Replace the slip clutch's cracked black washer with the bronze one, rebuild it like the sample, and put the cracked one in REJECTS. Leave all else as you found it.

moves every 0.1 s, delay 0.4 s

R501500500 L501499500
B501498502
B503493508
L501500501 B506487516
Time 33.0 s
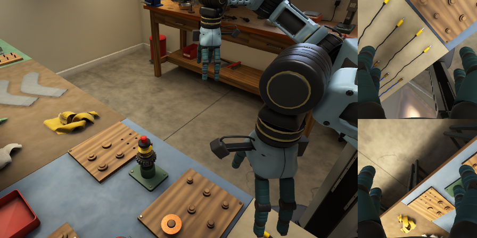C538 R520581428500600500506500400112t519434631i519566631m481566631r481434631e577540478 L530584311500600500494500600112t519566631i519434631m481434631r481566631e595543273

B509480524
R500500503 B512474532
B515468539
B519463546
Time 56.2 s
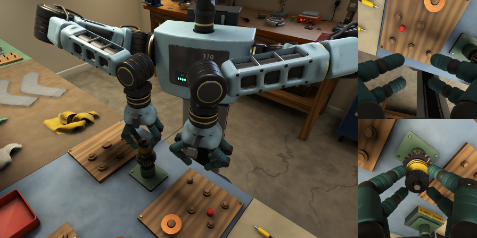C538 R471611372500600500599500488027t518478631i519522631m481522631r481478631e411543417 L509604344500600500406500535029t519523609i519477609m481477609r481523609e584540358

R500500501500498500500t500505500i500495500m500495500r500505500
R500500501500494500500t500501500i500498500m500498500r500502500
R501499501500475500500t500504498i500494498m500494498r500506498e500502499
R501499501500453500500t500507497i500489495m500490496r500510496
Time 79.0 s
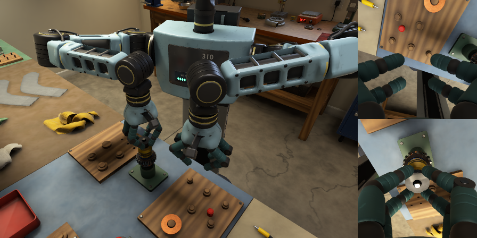C538 R471610372500600500429500429010t520488630i519514630m481512630r481487630e407559413 L509604344500600500406500535029t519523609i519477609m481477609r481523609e584539358

R500500501500430500500
R500500501500451500500
R500499501500475500500
hold
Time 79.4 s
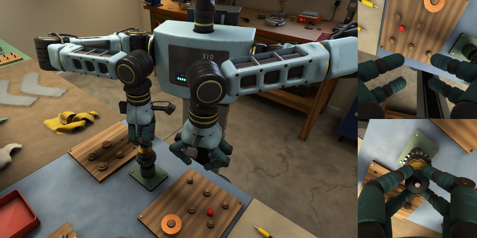C538 R472609372500600500511500401010t520488630i519514630m481512630r481487630e407561413 L509604344500600500406500535029t519523609i519477609m481477609r481523609e584539358

Rt499508497i500487495m500486494r500512495
Rt499506497i500490496m500489495r500509496
R500497501
R500484501
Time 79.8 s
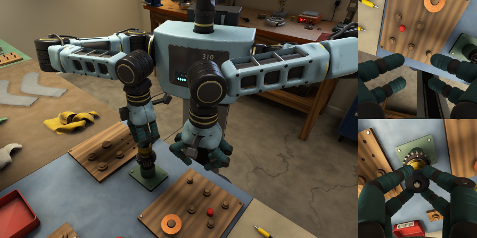C538 R471609372500600500552500414010t520488630i519514630m481512630r481487630e407562413 L509604344500600500406500535029t519523609i519477609m481477609r481523609e584540358

R499471500500502500500 L501500501500499500500
R494466495500510500500
R486470489500522500500t499508498i500489496m500488495r500511496 L501499501500500500500
R476483480500538500500t499509497i500487495m500486494r500513495 L500499501
R467497474500551500500t499510496i500485494m500484493r500515494 L500499501500500500500
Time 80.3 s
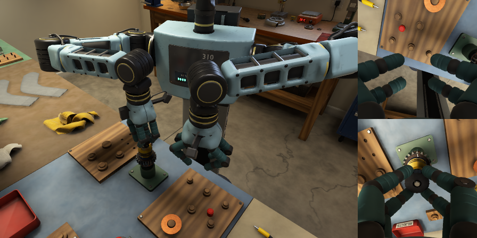C538 R471608372500600500552500414011t520487630i519514630m481512630r481487630e407561413 L509604344500600500406500535029t519523609i519477609m481477609r481523609e584540358

R465511472500558500500t499511495i500484493m500483492r500515493e495501506
R467522474500561501500 L498500502500500500500
R471531477500562501500i500485493 L490500509
R474539480499562501500 L479501517
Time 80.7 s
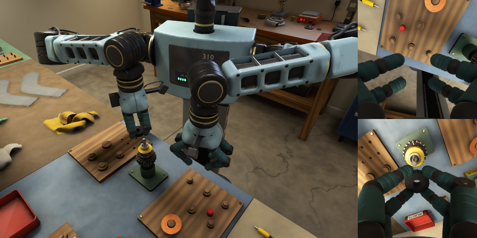C538 R466598367500600500523500403010t520487630i519514630m481512630r481487630e407558414 L509604344500600500406500535029t519523609i519477609m481477609r481523609e584540358

R475543481499562501500 L465501527
R476545482499563501500 L454502534e455493501
R476546482499563500500 L448502539e448493504
R477546482499562500500 L446502541e445495507
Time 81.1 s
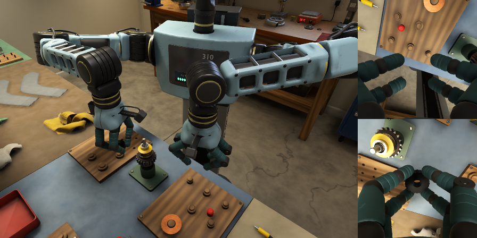C538 R454606358500600501451501413009t520488630i519514630m481512630r481487629e405560416 L507604346500600500406500535029t519523609i519477609m481477609r481523609e581539357

R478546483499560501500 L447502540e446499509
R480547484499555501500 L450502538e449501511
R486546489499540501500 L460502531
R493543494499524501500 L471501524
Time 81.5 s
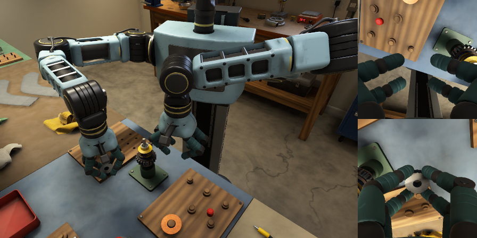C538 R446619351500600501408501462009t520488630i519514630m481512630r481487629e405565415 L493605355501600500406501535029t519523609i519477609m481477609r481523609e569537358

R499534498 L484501514
R501524500
R502513501
L501499501
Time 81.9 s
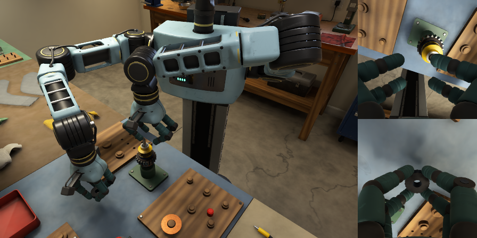C538 R438638345500600501404500530009t520488630i519514630m481512630r481487629e406572413 L474606369501600500406501535029t519523609i519477609m481477609r481523609e548537363

Rt499506498i500491496m500489495r500509496
hold
hold
Ri500490496
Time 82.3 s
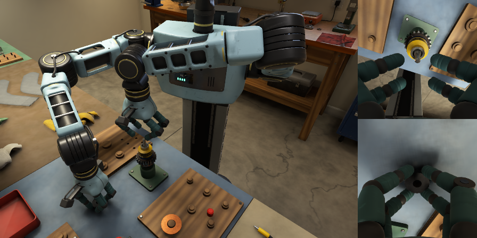C538 R438646345500600500406500535009t520488630i519513630m481512630r481487629e406575413 L471606372500600500406500535029t519523609i519477609m481477609r481523609e546537363

hold
L502499499
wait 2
L501500500
hold
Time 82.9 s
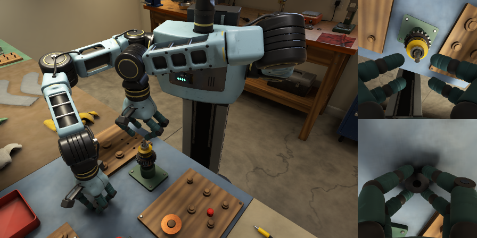C538 R438646345500600500406500535010t520487630i519514630m481512630r481486630e406575413 L471606372500600500406500535029t519523609i519477609m481477609r481523609e546537363

hold
Rt499506498i500492497m500491496r500508497 L501512501
R501500500500499500500t499499499i500499499m500499498r500501499 L501524501
Rt499492501i500507501m500508501r500493501 L501536500
R501498500500500500500t499490501i500509501m500511501r500490501 L501540500
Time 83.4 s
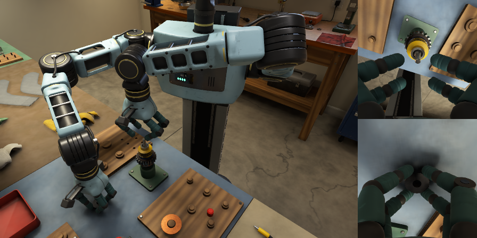C538 R438646345500600500406500535010t520487630i519514630m481512630r481486630e406575413 L471606372500600500406500534029t519523609i519477609m481477609r481523609e546537363

R501487501500501500500t499490501i500510501m500511501r500490501 L501537501
R501473501t499493501i500507501m500508501r500492501e498487501 L501530501
R501459501t500498500i500503500m500503500r500497500e498481503 L502522501
R501450501e499479502 L502516501
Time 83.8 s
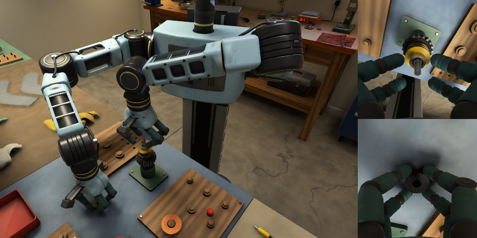C538 R438646345500600500406500534017t519483630i519516630m481515630r481484630e406575413 L471615371500600500406500534029t519523609i519477609m481477609r481523609e545540362

R500443500i500499500m500499500r500501500e500478502 L502510501
R499438500e502475501
R499436499
R500439499
